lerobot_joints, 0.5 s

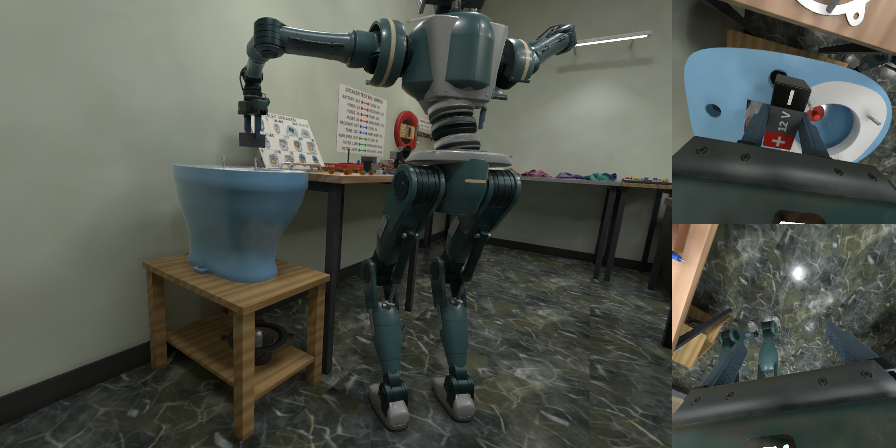R joints -22 122 24 126 114 -72 45, 348 -296 1025, 0 0 -100, 0 -100 0, 110. L joints 63 93 -70 87 92 -83 -54, 351 587 927, 0 0 -100, -75 -66 0, 40. Torso joints 391. Base. Camera -968 574 846, 96 -23 -18, -23 -97 5
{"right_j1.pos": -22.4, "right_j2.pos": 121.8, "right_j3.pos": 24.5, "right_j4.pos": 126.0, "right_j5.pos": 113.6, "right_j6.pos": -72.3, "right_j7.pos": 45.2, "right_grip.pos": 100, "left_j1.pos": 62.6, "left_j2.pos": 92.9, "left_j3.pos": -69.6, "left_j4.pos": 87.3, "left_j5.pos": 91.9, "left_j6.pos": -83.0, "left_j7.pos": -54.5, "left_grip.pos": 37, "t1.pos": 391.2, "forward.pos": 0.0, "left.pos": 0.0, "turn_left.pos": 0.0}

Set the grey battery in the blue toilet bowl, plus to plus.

{"right_j1.pos": -22.3, "right_j2.pos": 121.6, "right_j3.pos": 24.3, "right_j4.pos": 126.1, "right_j5.pos": 113.5, "right_j6.pos": -72.4, "right_j7.pos": 45.1, "right_grip.pos": 100, "left_j1.pos": 59.2, "left_j2.pos": 91.9, "left_j3.pos": -71.2, "left_j4.pos": 68.3, "left_j5.pos": 95.5, "left_j6.pos": -79.1, "left_j7.pos": -73.6, "left_grip.pos": 22, "t1.pos": 391.4, "forward.pos": 0.0, "left.pos": 0.0, "turn_left.pos": 0.0}
